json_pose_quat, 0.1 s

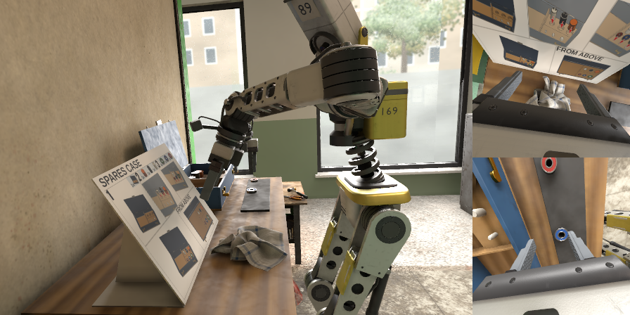R 364 -242 98, 1 -1 -100, -100 5 -1, 64. L 431 276 181, 42 -2 -91, -5 -100 0, 110. Base. Camera 310 1045 403, 7 -98 -19, -100 -5 -6
{"right": {"position": [0.364, -0.242, 0.098], "rotation": [0.000, -0.690, 0.724, -0.004], "gripper": 0.064}, "left": {"position": [0.431, 0.276, 0.181], "rotation": [0.005, 0.976, -0.026, 0.217], "gripper": 0.110}, "base": [0.000, 0.000, 0.000]}

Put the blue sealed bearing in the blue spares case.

{"right": {"position": [0.346, -0.220, 0.074], "rotation": [0.000, -0.690, 0.724, 0.000]}}
